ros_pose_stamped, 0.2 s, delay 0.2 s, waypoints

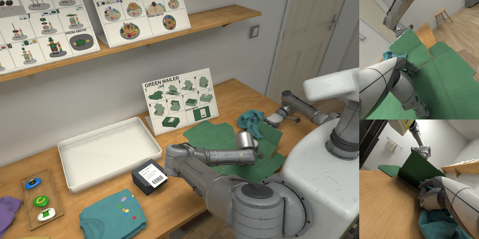R 490 -470 816, 3 53 -85, 3 85 53, 0, tips 27 85 102, 31 119 131, 5 43 71, -11 41 63. L 434 -262 836, 9 0 -100, -23 97 -2, 104, tips 9 8 133, 25 -112 135, 6 -112 135, -11 -113 131. Base. Camera -43 538 1780, 62 -48 -62, -62 -79 -2
right_pose: {position: {x: 0.4896, y: -0.4702, z: 0.8160}, orientation: {x: 0.020, y: 0.962, z: 0.273, w: 0.009}}
right_gripper: {position: 0.0000}
right_thumb: {thumb_x: 0.0273, thumb_y: 0.0855, thumb_z: 0.1017}
right_index: {index_x: 0.0307, index_y: 0.1187, index_z: 0.1306}
right_middle: {middle_x: 0.0053, middle_y: 0.0432, middle_z: 0.0706}
right_ring: {ring_x: -0.0108, ring_y: 0.0405, ring_z: 0.0632}
left_pose: {position: {x: 0.4339, y: -0.2622, z: 0.8362}, orientation: {x: -0.119, y: 0.992, z: -0.007, w: 0.042}}
left_gripper: {position: 0.1037}
left_thumb: {thumb_x: 0.0091, thumb_y: 0.0077, thumb_z: 0.1330}
left_index: {index_x: 0.0248, index_y: -0.1121, index_z: 0.1346}
left_middle: {middle_x: 0.0064, middle_y: -0.1123, middle_z: 0.1353}
left_ring: {ring_x: -0.0114, ring_y: -0.1132, ring_z: 0.1313}
base: {forward: 0.0000, left: 0.0000, turn_left: 0.000}

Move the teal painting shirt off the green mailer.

right_pose: {position: {x: 0.4711, y: -0.4938, z: 0.8160}, orientation: {x: 0.025, y: 0.973, z: 0.229, w: 0.005}}
right_thumb: {thumb_x: 0.0276, thumb_y: 0.0855, thumb_z: 0.1017}
right_index: {index_x: 0.0291, index_y: 0.1211, index_z: 0.1297}
right_middle: {middle_x: 0.0055, middle_y: 0.0432, middle_z: 0.0695}
right_ring: {ring_x: -0.0108, ring_y: 0.0406, ring_z: 0.0632}
left_pose: {position: {x: 0.4336, y: -0.2594, z: 0.8222}, orientation: {x: -0.117, y: 0.992, z: 0.013, w: 0.035}}
left_gripper: {position: 0.1023}
left_thumb: {thumb_x: 0.0099, thumb_y: 0.0052, thumb_z: 0.1334}
left_index: {index_x: 0.0253, index_y: -0.1123, index_z: 0.1347}
left_middle: {middle_x: 0.0083, middle_y: -0.1154, middle_z: 0.1370}
